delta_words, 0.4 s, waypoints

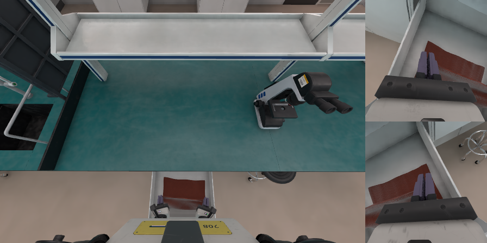R 146 896 -188, 24 64 73, 95 0 -31, 3. L -140 897 -177, -16 64 75, 98 0 20, 3. Base. Head 0 69. Camera 1691, 0 93 36, 100 0 0

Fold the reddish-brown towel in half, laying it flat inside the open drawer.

R right 4 down 49 away 46 cw 3 close 3 L right 1 down 50 away 50 tipaway 1 cw 1 open 3 B500500500
